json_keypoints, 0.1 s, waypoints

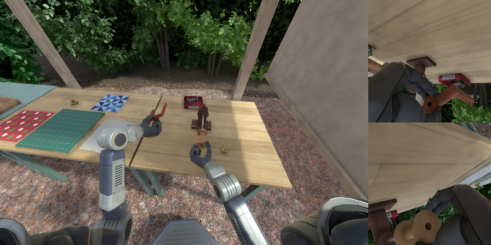R 453 -109 126, 98 -19 0, 14 75 -64, 47, tips 15 15 124, 24 77 125, 6 78 125, -10 42 56, -22 42 51. L 552 118 225, 98 -19 0, 10 53 84, 19, tips 14 -29 124, 23 -62 125, 7 -64 125, -10 -43 56, -22 -42 51. Base. Camera 113 -4 637, 70 -4 -71, -5 -100 0
{"right": {"points": [335.1, -87.0, 125.2, 448.2, -134.5, 147.2, 457.9, -84.0, 103.8], "thumb": [15.1, 15.5, 124.2], "index": [24.2, 77.3, 125.4], "middle": [6.4, 78.3, 124.9], "ring": [-10.4, 42.0, 56.2], "little": [-21.9, 41.6, 51.1]}, "left": {"points": [433.9, 140.3, 224.6, 553.8, 128.3, 241.1, 549.9, 107.4, 208.4], "thumb": [14.4, -28.7, 124.1], "index": [23.0, -61.7, 124.9], "middle": [6.6, -63.9, 125.0], "ring": [-10.4, -43.4, 55.7], "little": [-22.0, -41.6, 50.9]}, "base": [0.0, 0.0, 0.000]}

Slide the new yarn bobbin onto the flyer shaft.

{"right": {"points": [341.5, -88.7, 124.5, 455.4, -131.7, 141.8, 463.3, -91.5, 107.8], "thumb": [17.0, 39.3, 119.1], "index": [22.7, 64.2, 123.4], "middle": [6.3, 66.6, 122.0], "ring": [-9.7, 41.1, 57.2], "little": [-21.4, 41.6, 50.9]}, "left": {"points": [434.1, 140.0, 224.6, 553.2, 124.1, 235.1, 550.8, 111.1, 214.6], "thumb": [15.2, -42.9, 120.1], "index": [21.5, -54.8, 123.0], "middle": [6.3, -55.3, 122.3], "ring": [-10.6, -43.7, 55.4], "little": [-21.2, -40.8, 52.8]}, "base": [0.2, -1.0, 0.000]}
